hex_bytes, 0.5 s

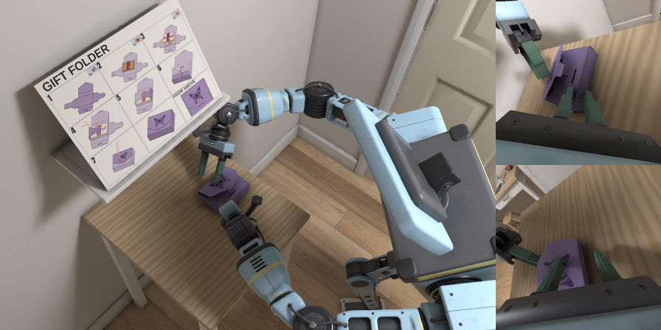R -94 1258 838, -24 69 -68, -73 33 59, 58. L -22 1274 739, -18 61 77, 60 69 -40, 21. Base. Camera 1311, 2 82 57, 100 -2 0

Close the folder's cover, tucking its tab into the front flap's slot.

7B774285E89E7E8884A32800800800800800800D16800800800
